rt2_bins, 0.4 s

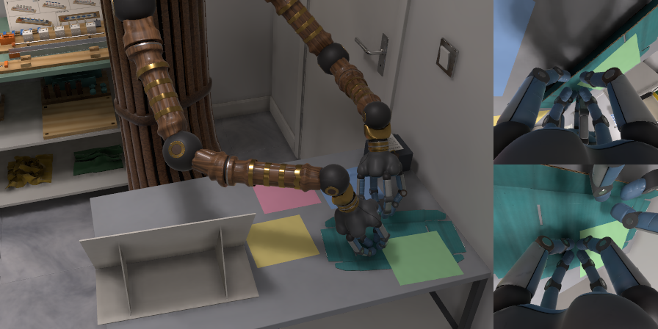R 864 -107 26, 32 36 -88, 93 3 36, 14, tips 0 -17 179, 16 0 179, 0 16 179, -20 2 180. L 821 0 49, 40 -34 -85, 64 77 0, 30, tips 0 25 179, 27 -1 180, 0 -25 179, -24 0 179. Base. Camera 1413 -1260 1296, -52 58 -62, 75 66 -1

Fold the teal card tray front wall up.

0 128 128 128 128 128 128 215 128 129 128 128 128 128 128 128 128 130 127 128 139 119 129 114 112 128 216 128 128 128 127 128 128 128 128 128 128 128 128 128 128 128
